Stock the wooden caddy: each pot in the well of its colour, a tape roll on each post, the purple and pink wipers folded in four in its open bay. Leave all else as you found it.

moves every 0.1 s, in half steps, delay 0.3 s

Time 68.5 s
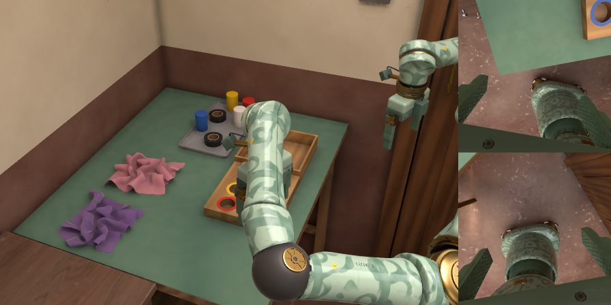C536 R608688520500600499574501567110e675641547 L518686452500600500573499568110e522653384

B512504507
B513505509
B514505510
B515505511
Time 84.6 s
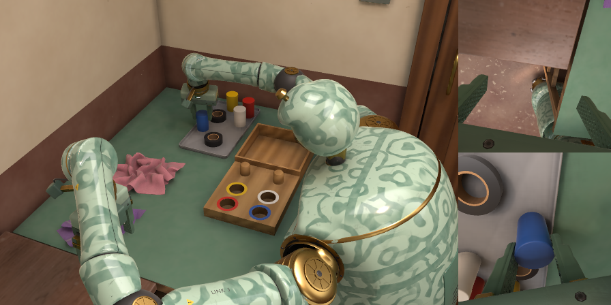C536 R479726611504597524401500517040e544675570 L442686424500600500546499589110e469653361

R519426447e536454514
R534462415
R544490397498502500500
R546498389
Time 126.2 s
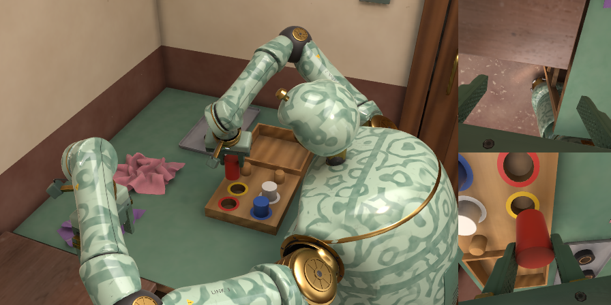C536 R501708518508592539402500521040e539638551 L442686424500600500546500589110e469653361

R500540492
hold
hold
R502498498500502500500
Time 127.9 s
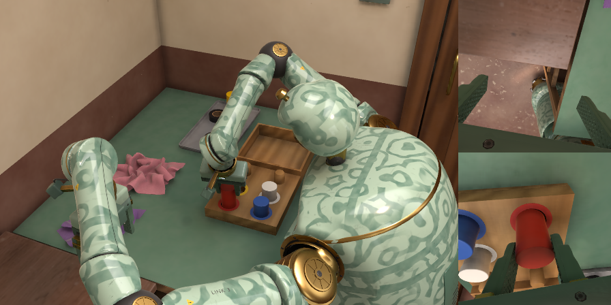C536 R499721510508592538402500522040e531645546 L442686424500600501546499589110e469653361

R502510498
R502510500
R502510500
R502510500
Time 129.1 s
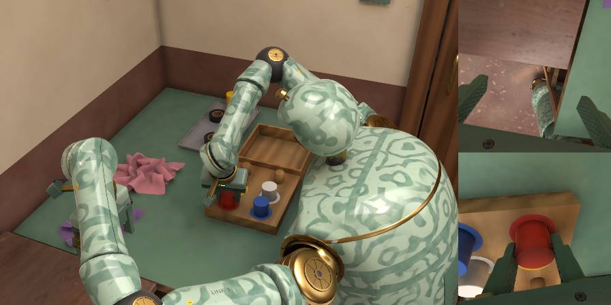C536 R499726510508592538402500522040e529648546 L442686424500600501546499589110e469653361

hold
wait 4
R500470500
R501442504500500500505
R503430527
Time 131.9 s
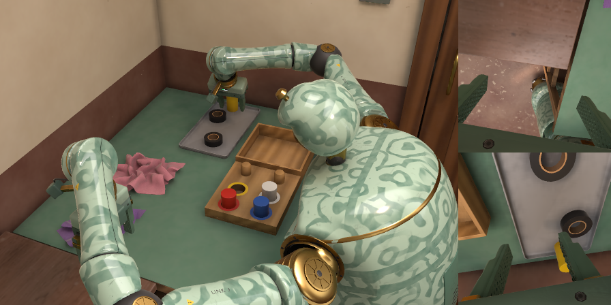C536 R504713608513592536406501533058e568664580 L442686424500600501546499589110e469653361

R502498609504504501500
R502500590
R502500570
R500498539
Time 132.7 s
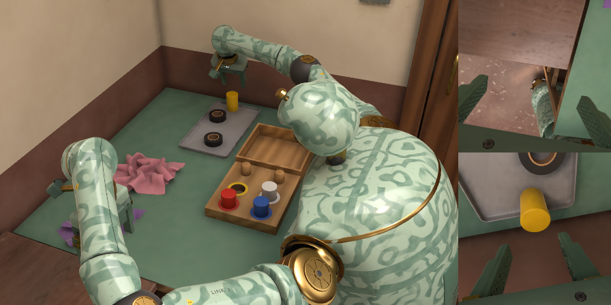C536 R506713640514592536407501536058e555669576 L442686424500600501546499589110e469653361

hold
R500516500
R500536498
R500548498
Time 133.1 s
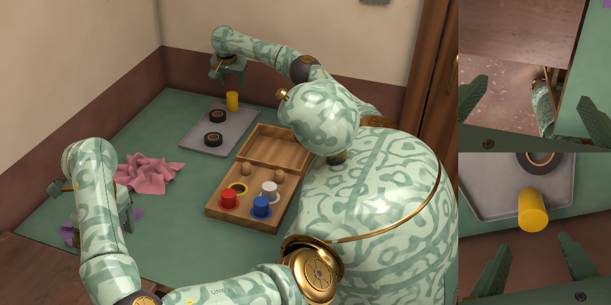C536 R505713640514592537407500535058e555669576 L442686424500600501546499589110e469653361

R500550498500502502500
R502546500
R502540500
R500524498
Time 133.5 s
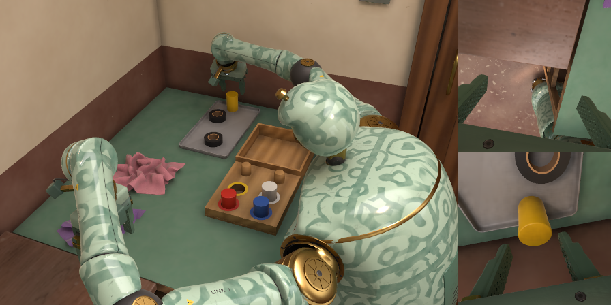C536 R505721640514592537407500536058e556672577 L442686424500600500546499589110e469653361

hold
hold
R502498500500500500460
R502498500500500500460
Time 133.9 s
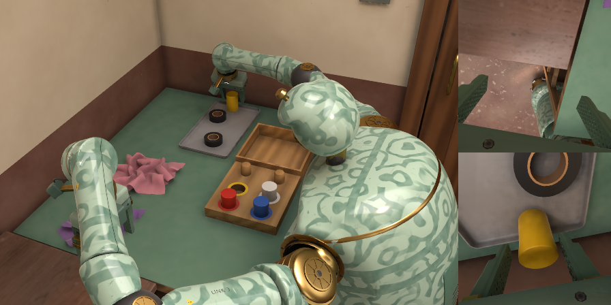C536 R505728640514592537407500536058e556676577 L442686424500600500546499589110e469653361

R500498498500500500460
hold
hold
hold
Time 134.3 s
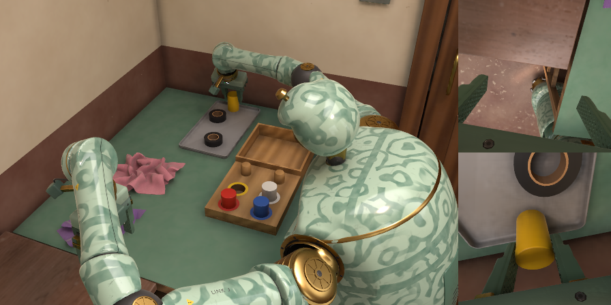C536 R505728640514592537407500536040e556676577 L442686424500600501546499589110e469653361

R502470500e496482499
R502440500e497464495
R501410494e497456493
R502404480
R501428447
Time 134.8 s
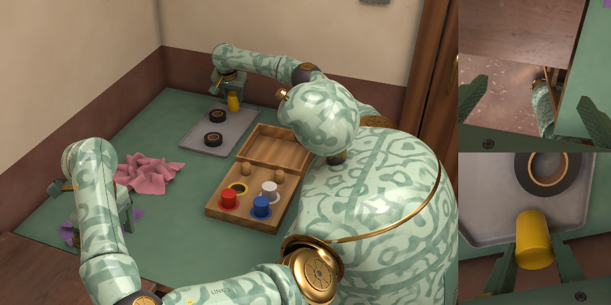C536 R505726640514592537407500536040e556675577 L442686424500600500546499589110e469653361

R502462413
R506488393498502498500
R507496387
R506500385e528478504
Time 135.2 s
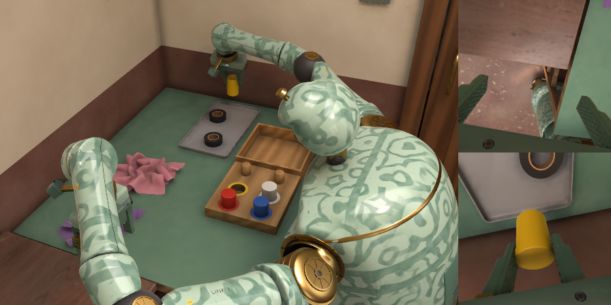C536 R505709635513592537407499536040e559666577 L442686424500600500546499589110e469653361

R506502385e518474500
R506502385e507470495
R504500384496504499500
R504500384
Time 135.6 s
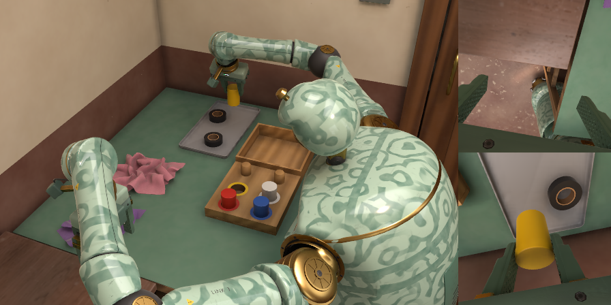C536 R505707610514592538407499536040e570661580 L442686424500600500546499589110e469653361

R504502384
R504502384498502498500
R506502385
R505500387
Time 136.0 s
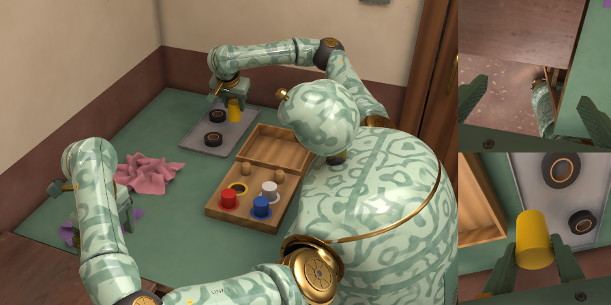C536 R506707587514592537407499538040e569655578 L442686424500600500546499589110e469653361

R505500387498502500500
R504500384
R504502384498502498500
R503502386
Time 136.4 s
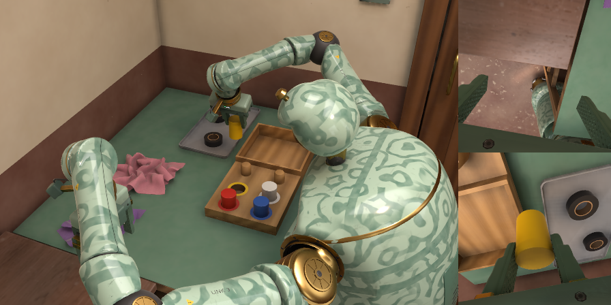C536 R506707564515592537408499538040e562648573 L442686424500600500546500589110e469653361

R503504386496502499500
R504516393
R504532405498502500500
R503548437498502500500
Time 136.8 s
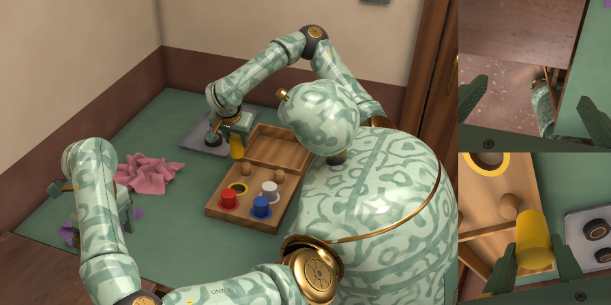C536 R506707541515592537408500539040e551640563 L442686424500600500546500589110e469653361

R502552472
R502538492
hold
hold
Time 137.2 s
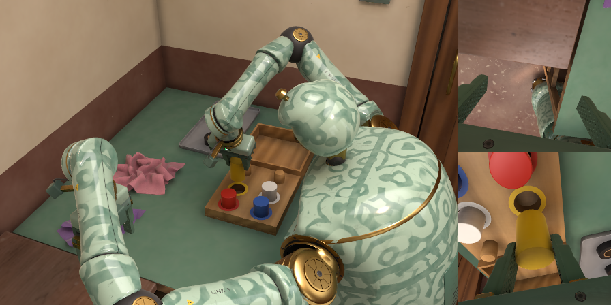C536 R506714525516592536409500540040e542642556 L442686424500600501546499589110e469653361

R502498498
hold
hold
R500502500
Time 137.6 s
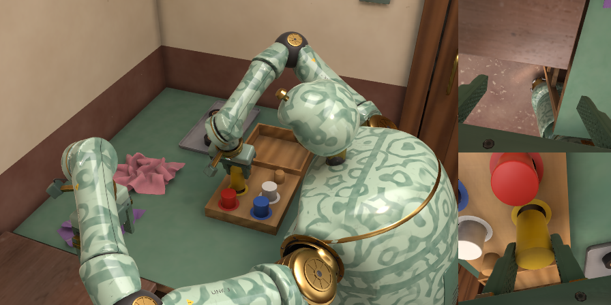C536 R506718525516592536409500541040e541643557 L442686424500600501546499589110e469653361

R500506502
R500508502
R500510502
R500510500
R500510500
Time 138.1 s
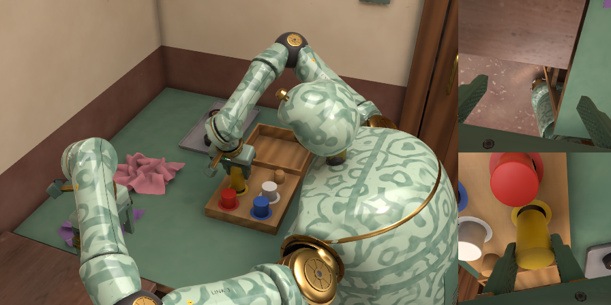C536 R506719525516592536409500541040e541644557 L442686424500600501546499589110e469653361

R502510498
R502512498
R500512500
R500510500
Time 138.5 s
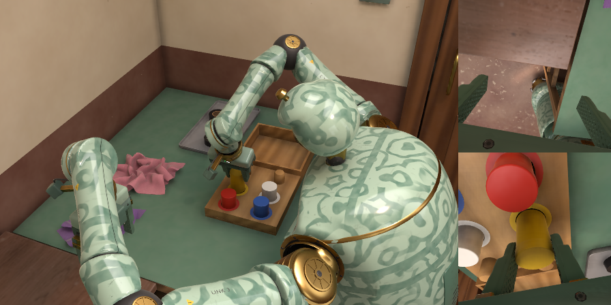C536 R506721525516592536409500541040e540645557 L442686424500600501546499589110e469653361

R502510500
R502510498
R500510498
R500510500
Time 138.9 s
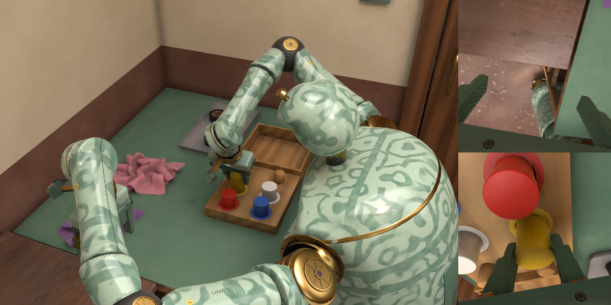C536 R506724525516592536409500541040e539647558 L442686424500600501546499589110e469653361

R502510500
R502506500
hold
hold
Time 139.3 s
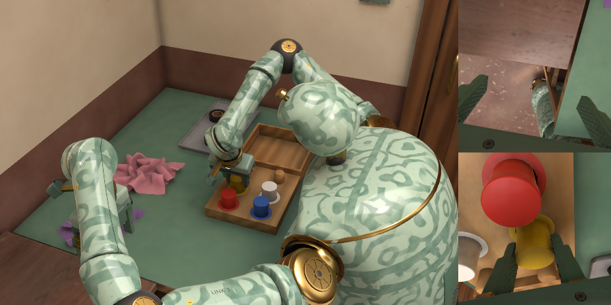C536 R506726525516592536409500541040e538648558 L442686424500600501546499589110e469653361

R502502500500500500513
hold
hold
R500498498
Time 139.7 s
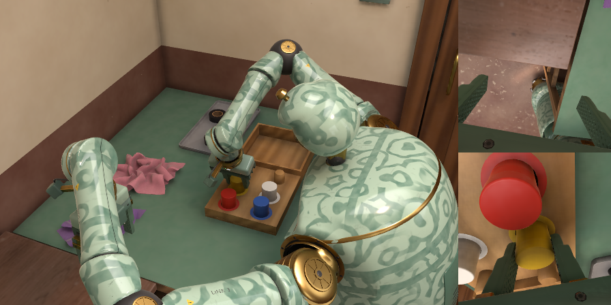C536 R506727525516592536409500541052e538648558 L442686424500600501546499589110e469653361

hold
hold
hold
hold
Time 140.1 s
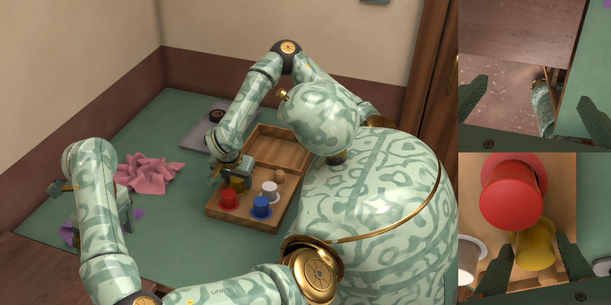C536 R506727525516592536409500541053e538649558 L442686424500600501546499589110e469653361

R502470500e508488500
R501442504500500500522
R495430523495504503500
R488438547493510505500
R478464575490516508500
R475492591488518510500
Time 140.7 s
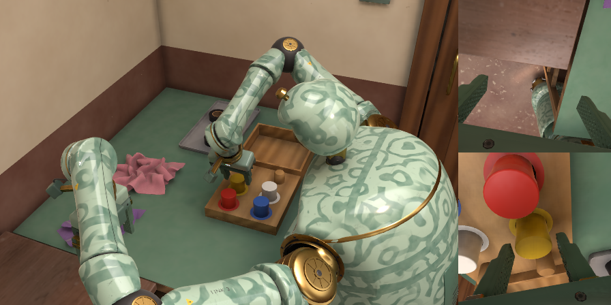C536 R506721525516592536409500541053e540646558 L442686424500600501546499589110e469653361

R473506601485520511500
R472508603485520511500
R471506602487520512500
R471506602487520512500
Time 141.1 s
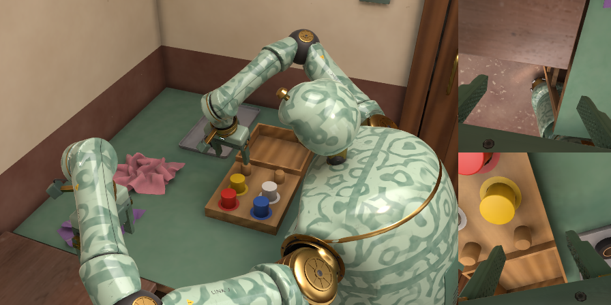C536 R502713539514595527413498549075e551646566 L442686424500600501546499589110e469653361

R471506600487520512500
R471506602487520514500
R471506600487520514500
R471506598487520512500
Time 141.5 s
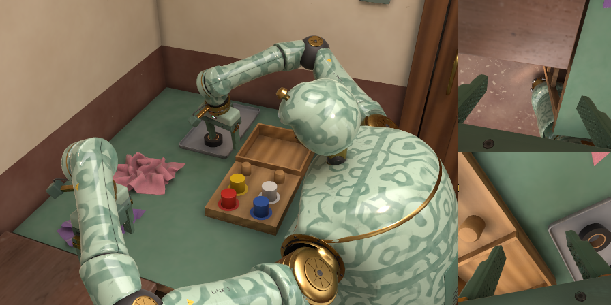C536 R496715560510598515421498562075e559654574 L442686424500600501546499589110e469653361

R475506581490516510500
R481504561492512509500
R489502532
R496500511500502502500
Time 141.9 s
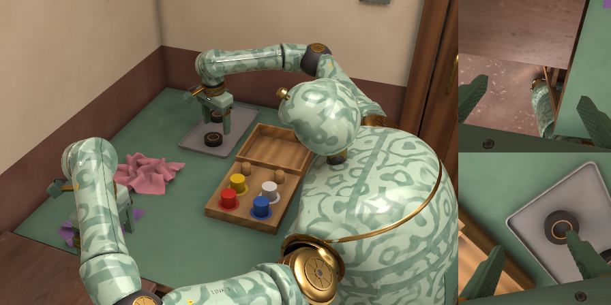C536 R490717584503600503432500574075e560662577 L442686424500600501546499589110e469653361

R498498500
hold
R500502500
R502522500
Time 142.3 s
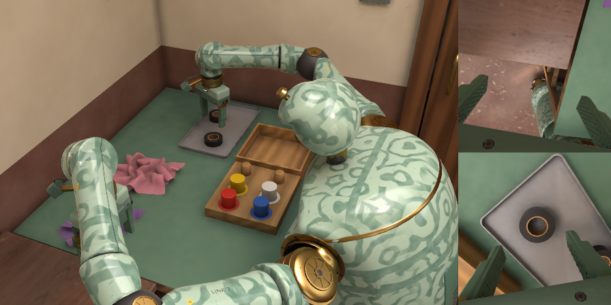C536 R488718590500600500435500576075e559664577 L442686424500600501546499589110e469653361

R502544500
R504560503
R504566503
R504560503
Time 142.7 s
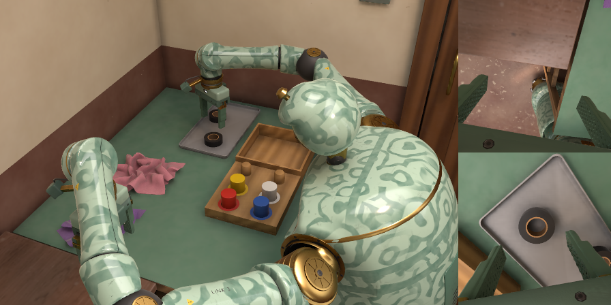C536 R488719590500600500435500576075e559665577 L442686424500600501546499589110e469653361

R502546500
R500526498
R500508498
hold
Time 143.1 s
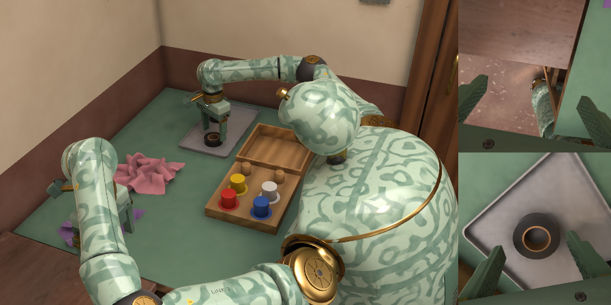C536 R489733591501600500435500576075e559672578 L442686424500600501546499589110e469653361

R502498500500500502460
R502498500500500502460
R502498500500500500460
R500498500500500500490
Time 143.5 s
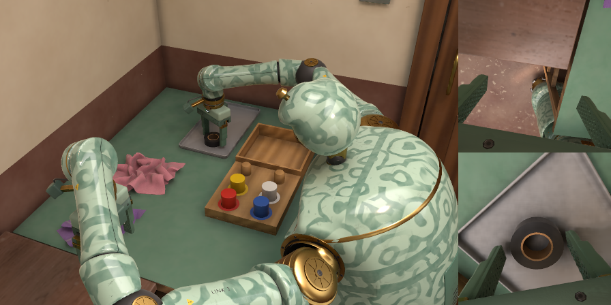C536 R489736590500600500435500576075e559673578 L442686424500600501546499589110e469653361

R500498498500500500490
R500498498500500500490
hold
hold
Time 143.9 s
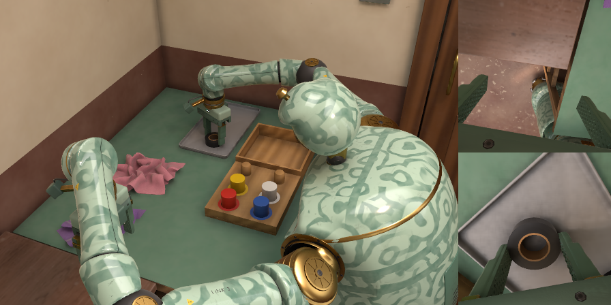C536 R489736590500600500435500576058e560673579 L442686424500600501546499589110e469653361

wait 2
R502470500
R502440498
R507414487
R516412473e519448498
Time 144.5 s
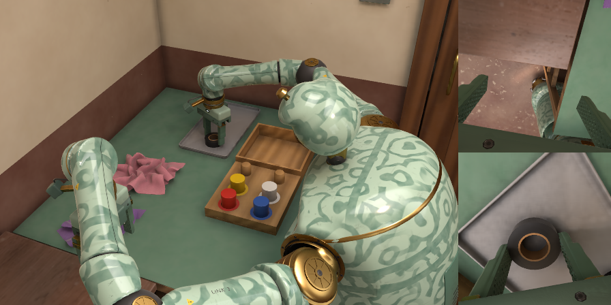C536 R489734590500600500435500576058e560672578 L442686424500600500546499589110e469653361

R530434445
R542466417500498498500
R549490402500496498500
R550500398498496498500
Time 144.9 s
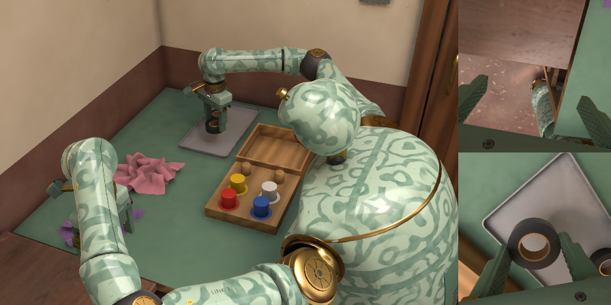C536 R492718585499600500435499576058e564663579 L442686424500600500546499589110e469653361

R550504396
R550504396496498497500
R550504398498496500500
R549504404498496500500
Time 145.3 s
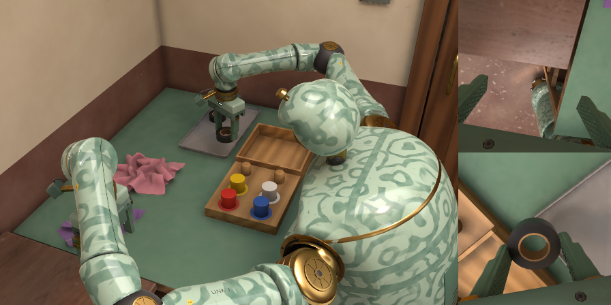C536 R501717565499600501434499575058e571660580 L442686424500600501546499589110e469653361

R542504417
R532504437
R518502463498498498500
hold
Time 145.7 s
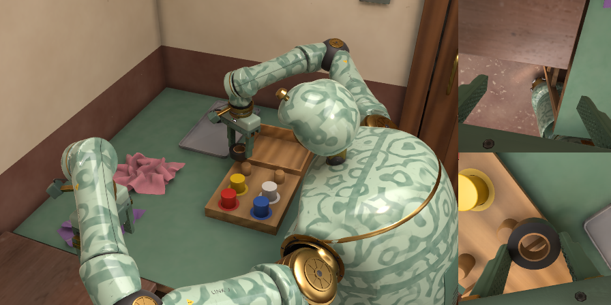C536 R509718547499600501432499573058e573659580 L442686424500600500546499589110e469653361

hold
hold
hold
R502500498
